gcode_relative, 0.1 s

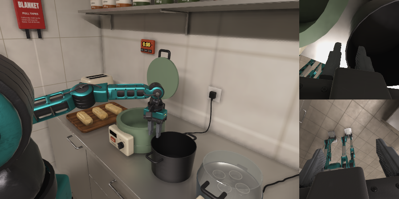R 483 -226 374, 0 0 -100, 0 -100 0, 94. L 591 447 157, 0 0 -100, 89 -47 0, 29. Camera 584 -316 628, -2 93 -37, 100 4 2

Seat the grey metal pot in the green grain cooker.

T2 G91 G1 X0.1 Y0.4 Z-12.8
